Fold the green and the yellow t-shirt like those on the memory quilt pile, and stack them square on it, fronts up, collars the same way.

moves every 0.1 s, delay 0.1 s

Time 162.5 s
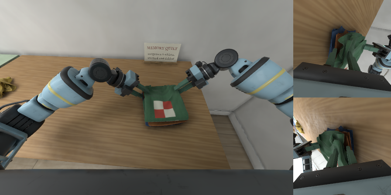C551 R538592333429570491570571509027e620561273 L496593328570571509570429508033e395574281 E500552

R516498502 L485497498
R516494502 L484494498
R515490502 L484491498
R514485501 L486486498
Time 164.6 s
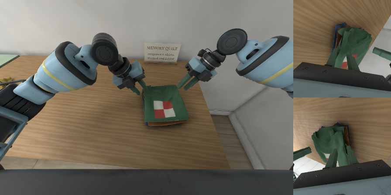C551 R538584329459591496591541511030e616550280 L497584323541591505591459511030e408558293 E500552

R484513496501500487500 L516513500499500513500
R488512498501500490500 L512512501499500509500e522492508
R491508500501500494500 L508509501499499506500
R496504499
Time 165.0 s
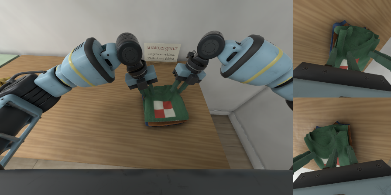C551 R532588327473596497595527511030e610549284 L502588324527596503596473511030e417555296 E500552

R499501500
hold
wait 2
R500501500 L500501500
R500502500
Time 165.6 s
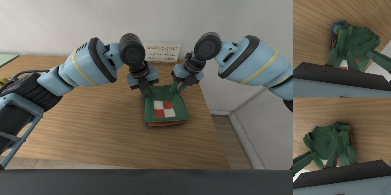C551 R532589327474596497596527512030e609549285 L503589324526597503596474512030e418555297 E500552

R500502500 L500501500
R499502499
R499502499 L501501500
R499502500
